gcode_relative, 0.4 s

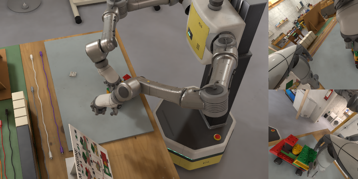R 599 139 118, 0 0 -100, -46 89 0, 29, tips 15 19 122, 17 80 123, 7 49 67, -11 47 60. L 685 296 162, 0 0 -100, -91 43 0, 34, tips 14 -16 125, 16 -86 127, 7 -47 80, -11 -44 71. Base. Camera 900 1288 1518, -22 -61 -76, -96 29 4

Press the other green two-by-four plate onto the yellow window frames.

T1 G91 G1 X-0.9 Y0.2 Z-13.3 A0.1 B-0.1 C0.1 S14.2
T2 G91 G1 X-0.4 Y-0.1 Z0.3 A0.0 B0.0 C0.0 S34.4
